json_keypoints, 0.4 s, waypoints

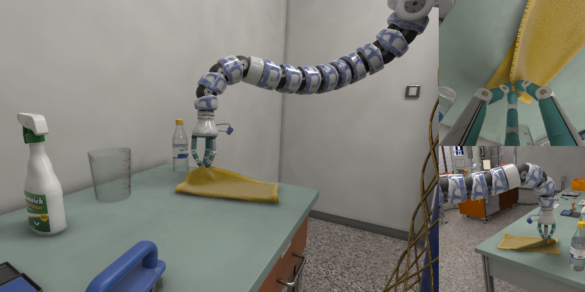R 876 -223 928, 6 11 -99, 44 89 13, 4, tips 0 -6 148, 12 7 148, -8 6 148. Camera 1005 624 1156, -21 -96 -19, -98 21 0
{"arm": {"points": [868.3, -236.8, 1047.4, 870.2, -234.2, 926.9, 880.9, -212.7, 929.9], "thumb": [0.0, -6.1, 147.5], "index": [12.1, 6.7, 148.1], "middle": [-8.4, 6.1, 148.0]}}

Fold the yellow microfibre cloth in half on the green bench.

{"arm": {"points": [878.8, -187.2, 1078.8, 879.5, -187.2, 958.2, 890.6, -164.7, 960.9], "thumb": [0.0, 9.5, 138.9], "index": [-8.3, -4.9, 135.4], "middle": [11.3, -6.5, 135.0]}}
